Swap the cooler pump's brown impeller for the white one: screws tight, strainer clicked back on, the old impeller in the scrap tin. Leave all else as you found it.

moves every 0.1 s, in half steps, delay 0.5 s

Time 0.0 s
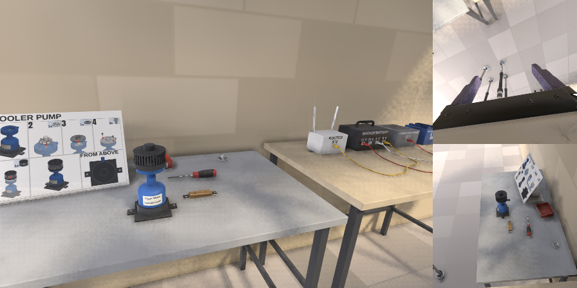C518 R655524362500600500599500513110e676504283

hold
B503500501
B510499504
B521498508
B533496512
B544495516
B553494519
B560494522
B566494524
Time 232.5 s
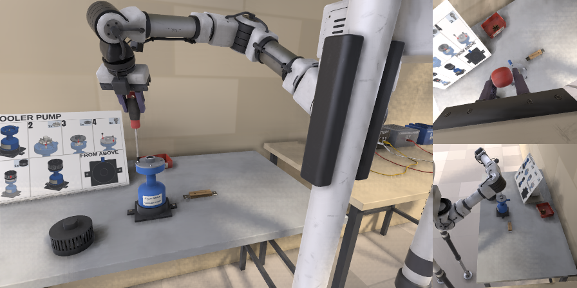C518 R445530415500584554600500500033e520477433

R499508494454500499500
R501508493452500498500
R500506491453500497500
R501506493453500497500
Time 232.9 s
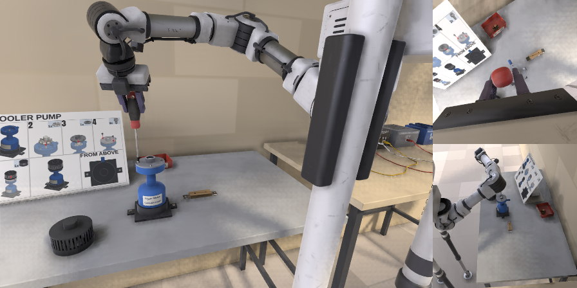C518 R445530415500584554600500500033e520477433

R501504493454500499500
R499504494455500501500
R499504494470500500500
R498504496
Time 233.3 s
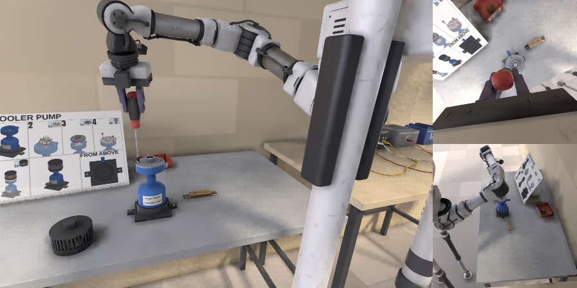C518 R445531414499595532600501500032e524483438

R498504496500498500500
R499504498504498500500
hold
hold
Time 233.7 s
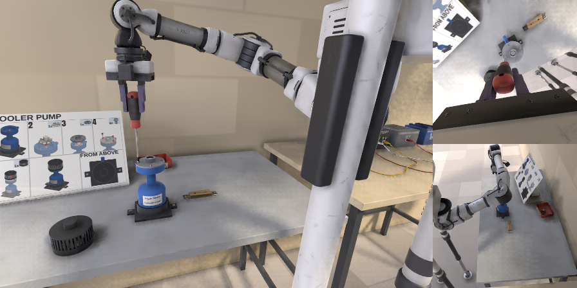C518 R445531413500600503600500500032e527491443

hold
R500506500
R500508500503504501500
R498510501503516501500
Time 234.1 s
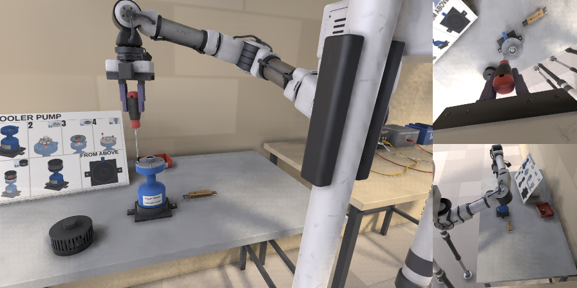C518 R445531413501600500600499500031e527491443

R499510503500532500500
R497510504500540500500
R499510503500542500500
R499510503502542499500
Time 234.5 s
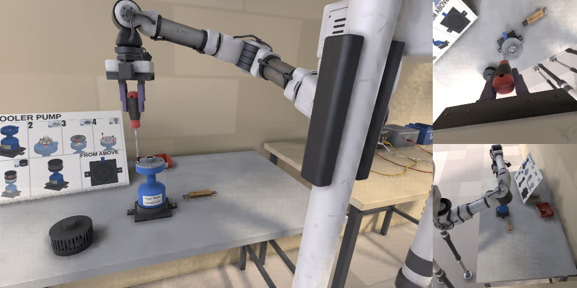C518 R445531413500600500600500500031e527491443

R499510503502542499500
R499508503500542500500
R499508503500542500500
R499508503502542499500
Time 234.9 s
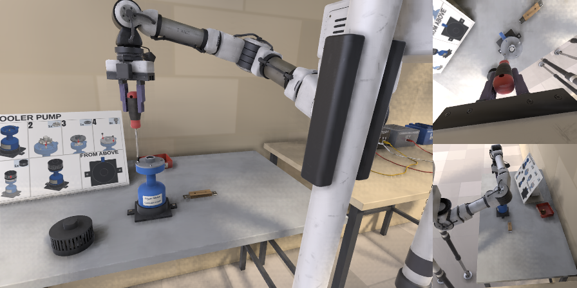C518 R445531413500600500599500483031e527490443

R498508501501544497500
R499508503501544497500
R499508503499544498500
R501508502500544500500
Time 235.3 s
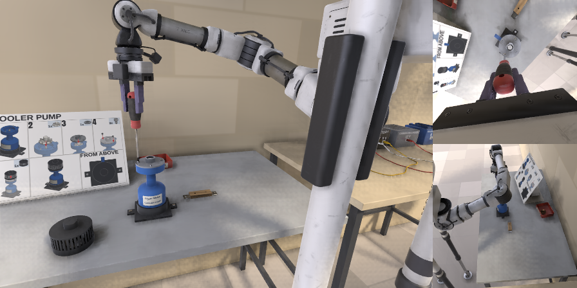C518 R444531413500600500590500456031e528488443

R501508502501542497500
R500508500501534497500
R501508502499524498500
R501508502499518498500
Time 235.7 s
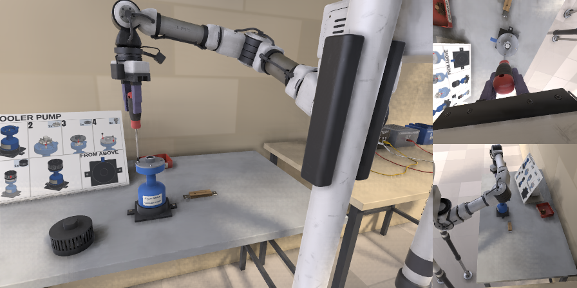C518 R444531413500600500573500432031e528486442

R501508502499516498500
R500508500501516497500
R500508500501516497500
R500508500499518498500
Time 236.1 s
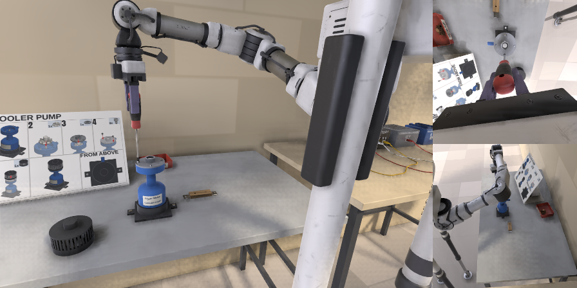C518 R444531413500600500553500415031e528484441

R501508502499518498500
R503508501499518498500
R502508499499516498500
R500508500499516498500
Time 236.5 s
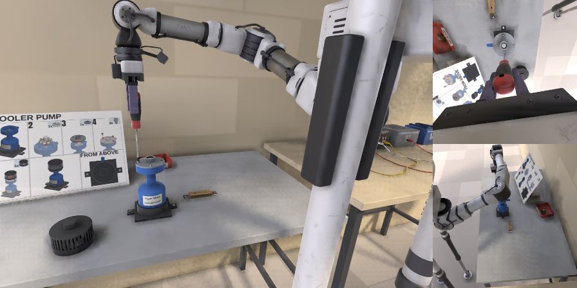C518 R444531413500600500545500410031e529484441

R500508500499518498500
R500508500499518498500
R502508499499518498500
R502508499499516498500e497512504
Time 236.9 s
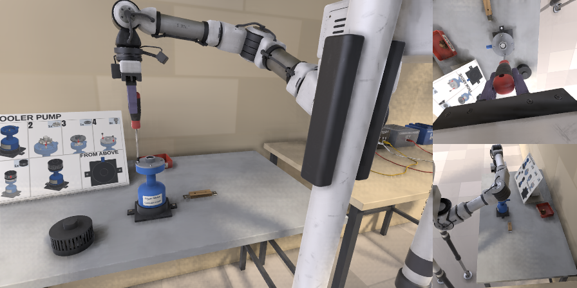C518 R444531413500600500535500407031e529483441

R500508500499518498500e494520506
R500508500499518498500e495522507
R500508500499518498500e494518506
R500500500500500500500e500498500
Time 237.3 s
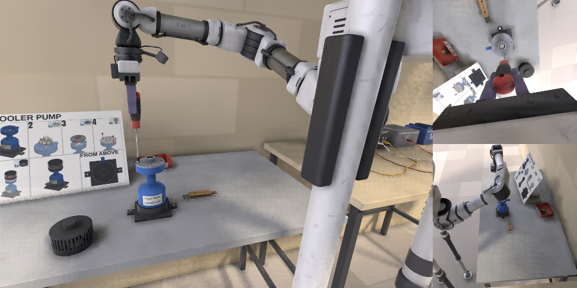C518 R444531413500600500526500404031e529482441

R500500500500494500500
hold
R500500500
hold
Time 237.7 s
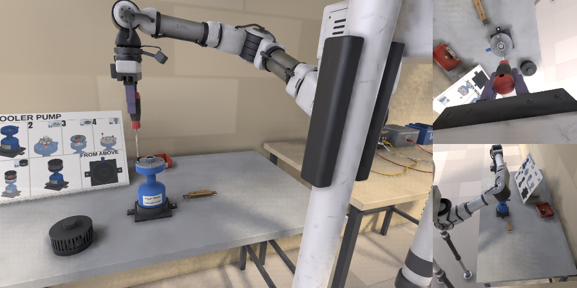C518 R444531413500600501517501401031e528484441

hold
R500492500
R500484500500500500500
R516472505
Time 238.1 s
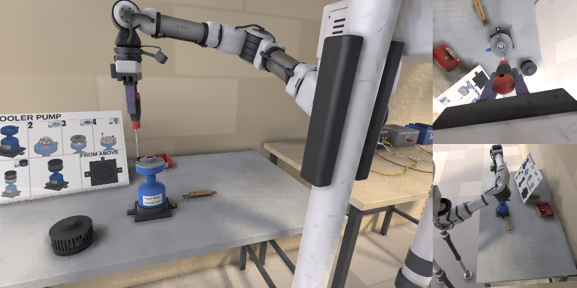C518 R444531413500600501517501402031e528484441

R538466512
R559474521
R572492525499500498500
R561508522
R544514515
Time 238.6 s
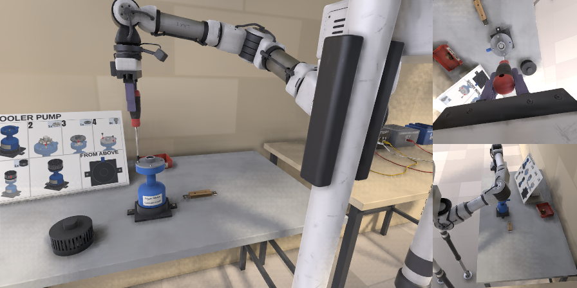C518 R444529413500600501517501402031e528483441

R522512507
hold
hold
hold
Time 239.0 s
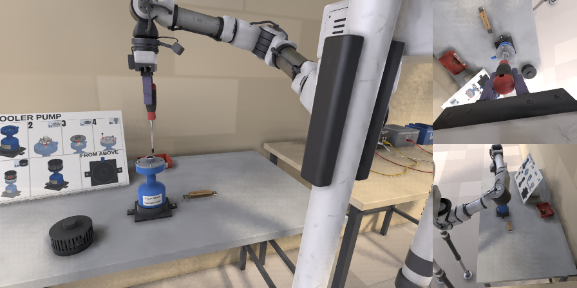C518 R456525417500600501517501402031e539481444

R497506499
R497512499
R499516498
R502516499
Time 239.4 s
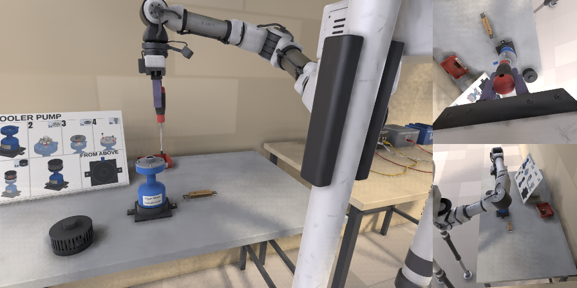C518 R460527419500600500518500402031e544482446

R503514501
R501512502500502500500
R500506500500516500500
R498504501499530498500
R498504501499538498500e498516505
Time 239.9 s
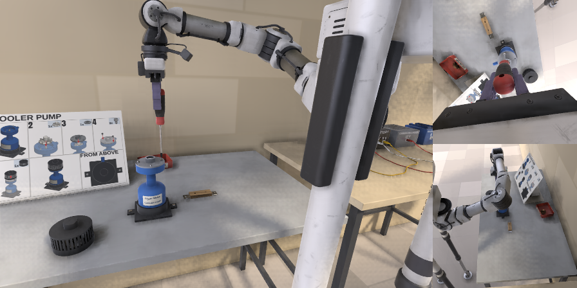C518 R460529418501600500518500402031e544483446

R501504502498540501500e496526509
R501504502498542501500
R500504500498542501500
R498504501500542500500
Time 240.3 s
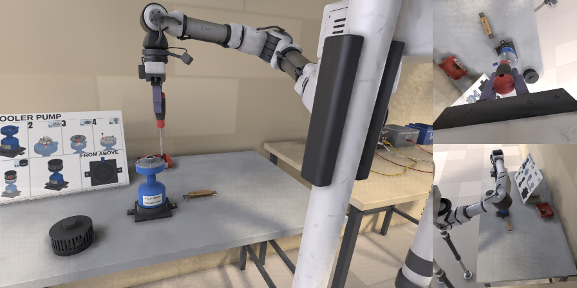C518 R460531419500600501514500401031e544483447

R498504501499542498500
R498504501497544499500e503500501
R500504500498542501500e497520508
R500504500498532501500
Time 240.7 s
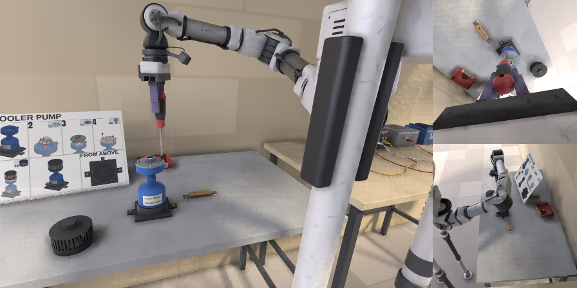C518 R460531419500600500487500401031e544485447

R500504500498522501500
R500504500498518501500
R499504498498518501500
R499504498498516501500
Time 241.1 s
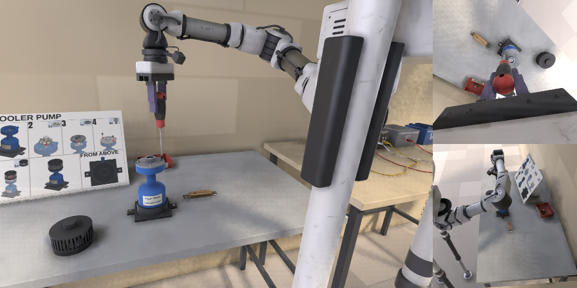C518 R460531419501600500460501408031e544483446

R499504498498516501500
R500504500498516501500
R498504501498518501500
R498504501498518501500
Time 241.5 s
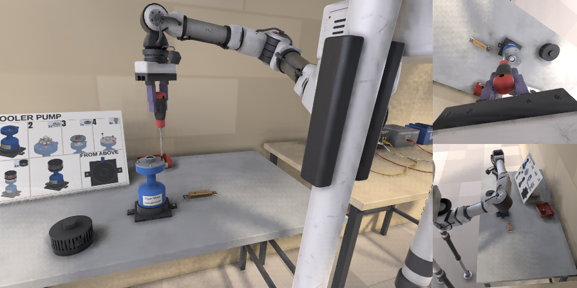C518 R460531419500600500446501416031e544485447

R498504501498518501500
R500504500498516501500
R500504500498516501500
R499504498498518501500
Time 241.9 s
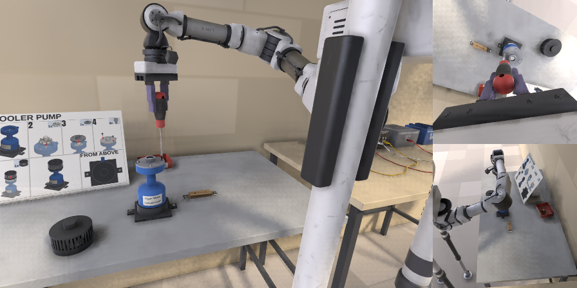C518 R460531419500600501438501421031e544484447

R497504499498518501500
R498504501498518501500
R498504501498518501500e502506504
R500500500500496500500e500502500
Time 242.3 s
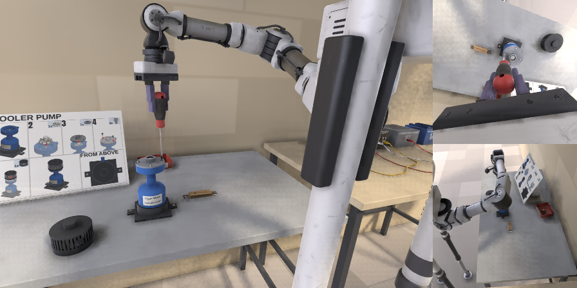C518 R460531420501600500431501427031e545483446

hold
hold
hold
hold
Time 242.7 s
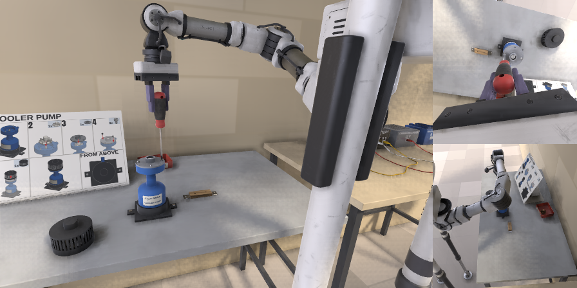C518 R460531420501600501425501434031e545482446

R500490500500500500504e499504503
R500480504499500503500e499514507
R510478527502496504500e512524514
R520490555506490506500
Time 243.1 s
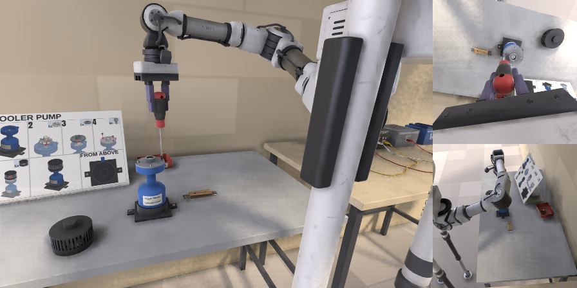C518 R460531420501600501426501433031e545482446

R527530581512476514500
R530570595518464522500
R530596600523450531500
R527598599523442540500
R525598595521436548500
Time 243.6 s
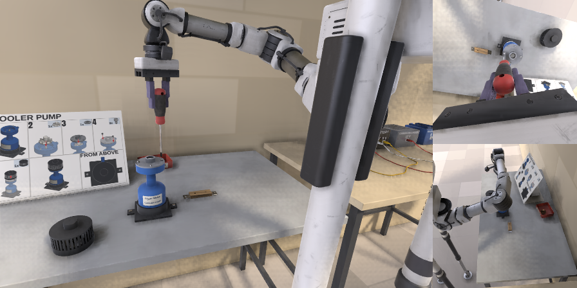C518 R461528421499600501427500432032e546484447

R525596591516434552500
R525592586512436553500
R526590584506440551500
R529592584501448545500
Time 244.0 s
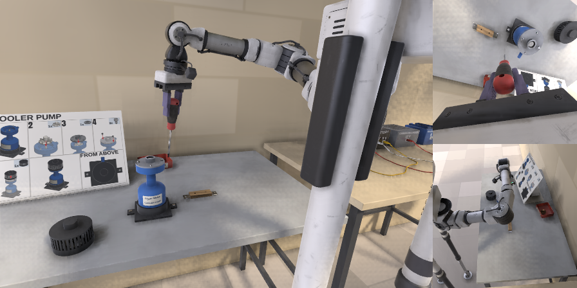C518 R466539439484598510444500417032e562495453

R530594583499456537500
R532590569500470525500
R531582549499482516500
R528570528
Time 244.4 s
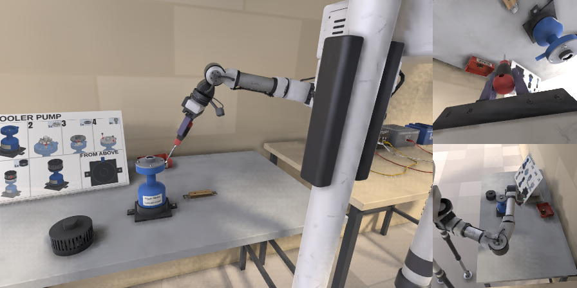C518 R472558457448585506486499401032e591523452

R524560512
R523552506
R522554504
R521556505
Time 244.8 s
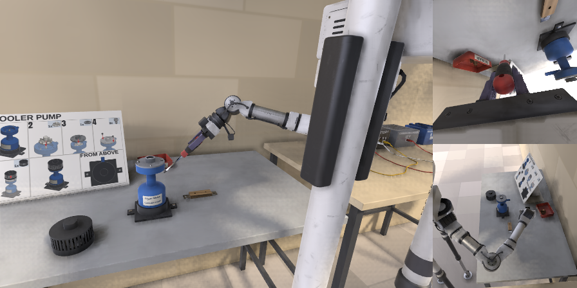C518 R478577473429569487517499402032e600549443

R521556505
R522554504
R522552504
R522548507
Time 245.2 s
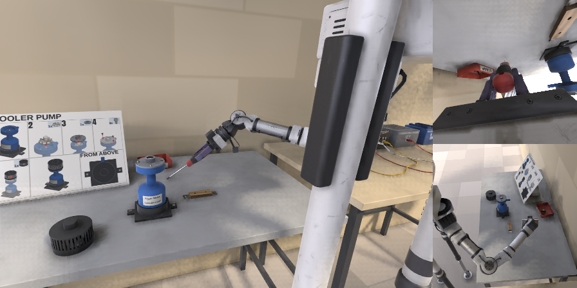C518 R483589477426566484521500402032e602558438

R519542506
R513528502
hold
hold
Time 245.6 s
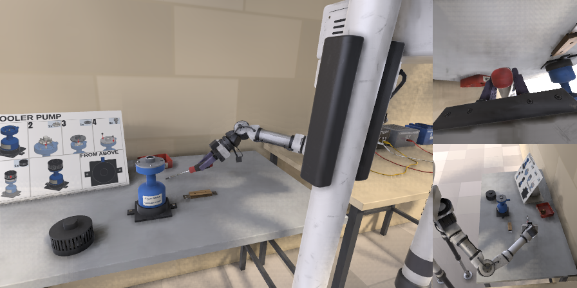C518 R487600478426566484521500402032e604563435

hold
R500502500501500497490
R500500500501500497524
hold
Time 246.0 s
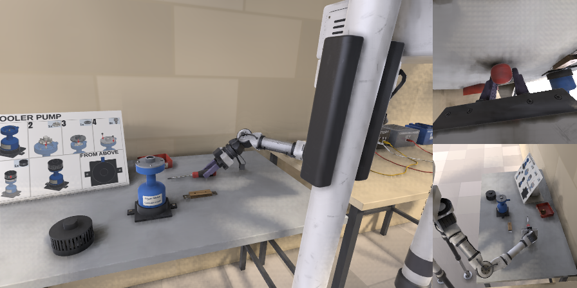C518 R491608478426566484521500402032e605566432

hold
hold
hold
hold
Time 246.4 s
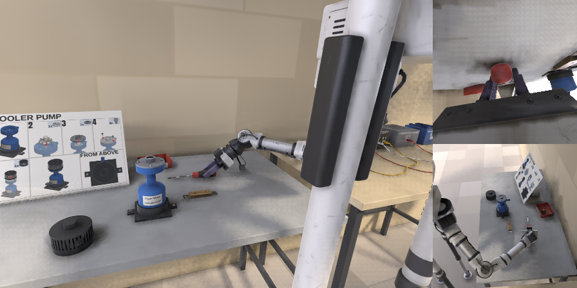C518 R491608478427566485520500402032e605566432

hold
hold
hold
R500500500
R503496501
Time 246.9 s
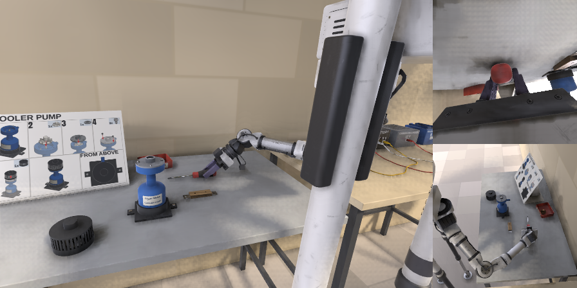C518 R491608478427567485520500402031e605566432

R511474503
R519446501
R507426483499500498505e519474506
R483420459501500497500
R454424434501498493500
